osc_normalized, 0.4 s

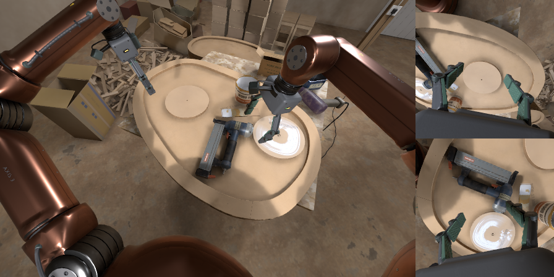R 692 21 183, -4 17 -98, 73 67 9, 111. L 679 473 217, 9 -14 -99, 54 84 -7, 110. Camera 315 30 644, 47 22 -85, 43 -90 0

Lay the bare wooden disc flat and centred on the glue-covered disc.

[0.135, 0.481, -0.052, 0.086, 0.045, -0.455, -0.50, 0.278, 0.098, -0.151, -0.048, -0.079, -0.323, -0.50]
